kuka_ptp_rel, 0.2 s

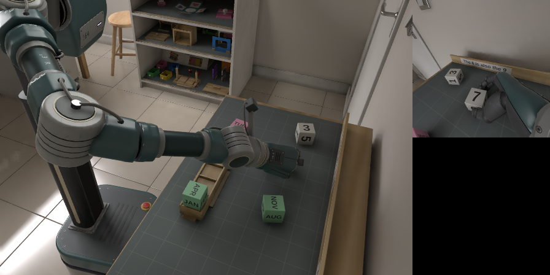R joints 75 48 -100 81 -80 15 -145, 653 -115 45, 1 66 -75, 100 -1 0, 39, tips 15 18 124, 23 71 125, 6 71 125, -10 40 64, -21 39 58. Torso joints 719. Base. Camera 606 -775 658, -17 74 -66, 97 23 1

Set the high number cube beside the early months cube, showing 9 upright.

PTP_REL {A1 1.91, A2 0.46, A3 -1.19, A4 1.32, A5 -1.90, A6 0.37, A7 2.95}
GRIP(23.5)
SET_thumb({thumb_x 0.6, thumb_y 1.6, thumb_z -0.1})
SET_index({index_x 0.3, index_y -1.4, index_z -0.1})
SET_middle({middle_x -0.4, middle_y -1.4, middle_z -0.3})
SET_ring({ring_x 0.0, ring_y 0.0, ring_z -1.6})
SET_little({little_x 0.4, little_y 0.8, little_z -1.7})
